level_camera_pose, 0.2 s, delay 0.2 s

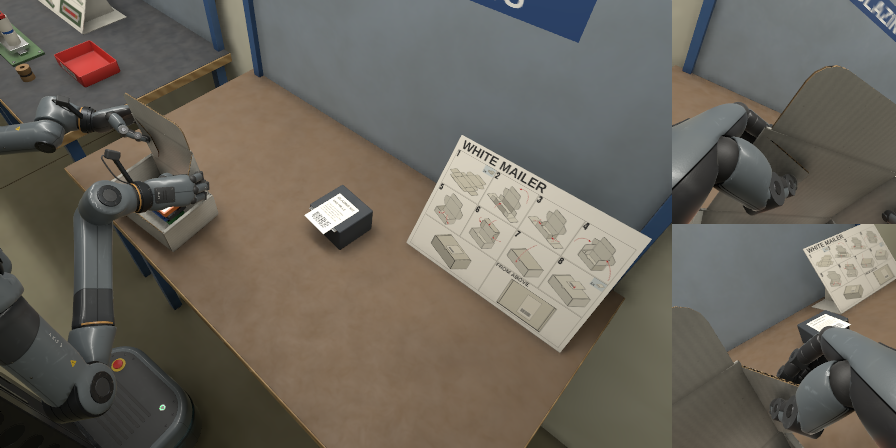R -338 769 756, 5 57 82, 100 0 -6, 6, tips 17 37 122, 25 60 125, 6 59 124, -14 59 121. L -470 761 896, 78 37 -49, -53 0 -85, 5, tips 16 -38 122, 25 -59 123, 6 -61 124, -14 -64 121. Base. Camera 1811, 0 78 63, 100 0 0
R415692439505557582600500494006t500500500i500500500m500500500r500500500 L382690474578537451447500415005t500500500i500500500m500500500r500500500 B500500500

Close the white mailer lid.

R415692439505557582600500494022t500491501i501506500m500507501r499508500 L383690474578537451447500415000t502486495i499509497m500507497r500501500
